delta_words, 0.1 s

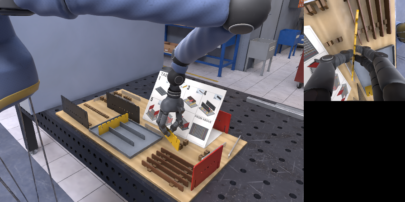R 91 607 935, -8 100 -4, -91 -9 -40, 0, tips 0 -12 176, 15 8 177, -15 8 177. Base. Camera 725, 1 44 90, 100 -2 0

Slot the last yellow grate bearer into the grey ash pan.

R left 31 up 2 away 10 cw 14t500530482i500480489m500480490 B500500500
